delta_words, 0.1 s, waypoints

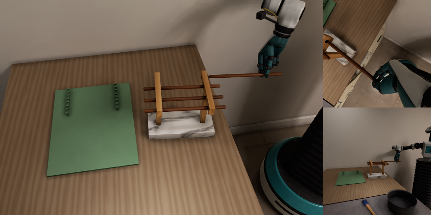R 385 723 766, -9 58 -81, -20 79 58, 6, tips 17 41 124, 21 63 127, 3 60 126, -10 40 66, -21 39 59. Base. Camera 924, 0 77 64, 100 -1 0

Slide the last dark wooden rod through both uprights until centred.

R left 3 near 2 cw 1 tipright 1 close 6t500520492i499490497m500490495r500500500l500500500 B500501500
